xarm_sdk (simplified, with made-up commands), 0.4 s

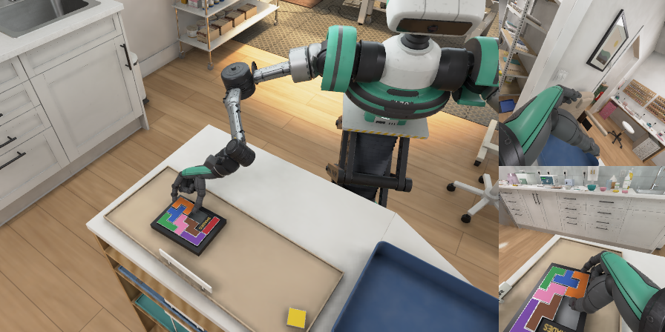R 485 -578 37, 53 -24 -82, -40 -92 1, 38, tips 15 10 125, 15 80 126, 6 45 66, -10 41 59, -22 41 54. L 517 129 429, 69 -67 -27, -72 -68 -14, 96, tips 15 12 123, 21 -106 124, 4 -106 125, -13 -107 122, -28 -104 102. Base. Camera 1082 -292 836, -69 -12 -71, -17 99 0
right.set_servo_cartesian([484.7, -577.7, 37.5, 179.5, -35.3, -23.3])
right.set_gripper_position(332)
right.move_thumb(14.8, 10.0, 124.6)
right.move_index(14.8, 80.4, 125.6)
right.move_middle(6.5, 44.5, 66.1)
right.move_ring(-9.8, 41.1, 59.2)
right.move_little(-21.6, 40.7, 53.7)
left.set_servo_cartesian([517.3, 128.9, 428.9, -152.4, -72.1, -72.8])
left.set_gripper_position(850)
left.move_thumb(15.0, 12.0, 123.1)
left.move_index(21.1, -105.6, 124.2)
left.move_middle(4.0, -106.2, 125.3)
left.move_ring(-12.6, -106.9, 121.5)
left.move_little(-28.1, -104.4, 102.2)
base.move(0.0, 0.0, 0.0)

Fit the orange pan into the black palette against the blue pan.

right.set_servo_cartesian([484.9, -577.8, 36.0, 179.5, -35.3, -23.3])
right.set_gripper_position(323)
right.move_thumb(14.8, 9.9, 124.6)
right.move_index(14.8, 80.5, 125.6)
right.move_middle(6.5, 44.6, 66.0)
right.move_ring(-9.9, 41.1, 59.5)
right.move_little(-20.9, 39.9, 54.5)
left.set_servo_cartesian([517.3, 128.9, 428.8, -152.4, -72.1, -72.8])
base.move(-0.3, -0.1, 0.0)
